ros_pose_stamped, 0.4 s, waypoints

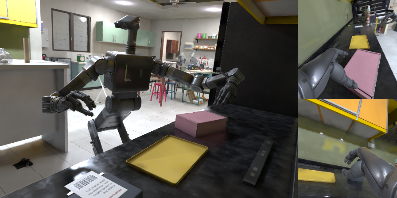R 506 -449 144, 78 50 -38, 49 -11 87, 22, tips 15 28 125, 24 65 125, 6 66 125, -10 40 66, -21 39 59. L 614 189 137, -21 -46 -86, -71 68 -19, 96, tips 15 12 123, 24 -106 124, 7 -105 125, -10 -40 66, -21 -39 60. Base. Camera 1206 -714 371, -77 59 -23, 59 80 8
right_pose: {position: {x: 0.5057, y: -0.4486, z: 0.1440}, orientation: {x: 0.524, y: 0.644, z: 0.529, w: 0.176}}
right_gripper: {position: 0.0222}
right_thumb: {thumb_x: 0.0149, thumb_y: 0.0283, thumb_z: 0.1245}
right_index: {index_x: 0.0237, index_y: 0.0652, index_z: 0.1254}
right_middle: {middle_x: 0.0061, middle_y: 0.0656, middle_z: 0.1248}
right_ring: {ring_x: -0.0104, ring_y: 0.0403, ring_z: 0.0662}
right_little: {little_x: -0.0215, little_y: 0.0395, little_z: 0.0592}
left_pose: {position: {x: 0.6136, y: 0.1886, z: 0.1368}, orientation: {x: 0.355, y: -0.897, z: 0.180, w: 0.189}}
left_gripper: {position: 0.0960}
left_thumb: {thumb_x: 0.0148, thumb_y: 0.0123, thumb_z: 0.1227}
left_index: {index_x: 0.0241, index_y: -0.1058, index_z: 0.1243}
left_middle: {middle_x: 0.0067, middle_y: -0.1053, middle_z: 0.1251}
left_ring: {ring_x: -0.0101, ring_y: -0.0403, ring_z: 0.0662}
left_little: {little_x: -0.0213, little_y: -0.0392, little_z: 0.0597}
base: {forward: 0.0000, left: 0.0000, turn_left: 0.000}

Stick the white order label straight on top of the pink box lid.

right_pose: {position: {x: 0.4782, y: -0.6042, z: 0.1439}, orientation: {x: 0.540, y: 0.641, z: 0.480, w: 0.258}}
right_gripper: {position: 0.0218}
right_thumb: {thumb_x: 0.0150, thumb_y: 0.0283, thumb_z: 0.1245}
right_index: {index_x: 0.0239, index_y: 0.0648, index_z: 0.1254}
right_middle: {middle_x: 0.0061, middle_y: 0.0657, middle_z: 0.1246}
right_ring: {ring_x: -0.0105, ring_y: 0.0404, ring_z: 0.0663}
right_little: {little_x: -0.0211, little_y: 0.0396, little_z: 0.0592}
left_pose: {position: {x: 0.6137, y: 0.1885, z: 0.1369}, orientation: {x: 0.356, y: -0.897, z: 0.179, w: 0.189}}
left_thumb: {thumb_x: 0.0149, thumb_y: 0.0113, thumb_z: 0.1226}
left_index: {index_x: 0.0240, index_y: -0.1058, index_z: 0.1244}
left_middle: {middle_x: 0.0066, middle_y: -0.1054, middle_z: 0.1251}
left_ring: {ring_x: -0.0102, ring_y: -0.0403, ring_z: 0.0654}
left_little: {little_x: -0.0217, little_y: -0.0391, little_z: 0.0592}
